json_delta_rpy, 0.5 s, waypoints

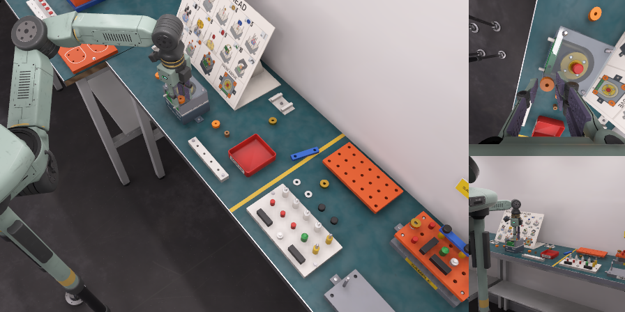R 674 -111 120, 0 0 -100, 100 0 0, 32. Base. Camera 48 -783 1144, 44 34 -83, 58 -82 -3

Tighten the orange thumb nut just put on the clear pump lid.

{"arm": {"position": {"x": -0.1, "y": 0.0, "z": 0.2}, "rotation": {"roll": 0.0, "pitch": 0.0, "yaw": 0.3}, "grip": 0.12}, "base": {"forward": -0.1, "left": -0.1, "turn_left": 0.0}}
